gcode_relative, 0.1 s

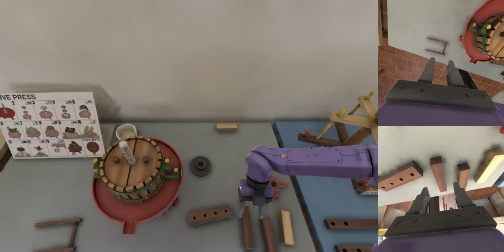R 275 -208 87, -47 2 -88, -5 -100 0, 60. L 270 461 362, 0 0 -100, 17 -98 0, 32. Base. Head 0 52. Camera 125 0 753, 62 0 -79, 0 -100 0

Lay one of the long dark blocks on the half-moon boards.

T1 G91 G1 X-0.7 Y0.0 Z-10.8 A0.0 B0.0 C0.2 S60.1
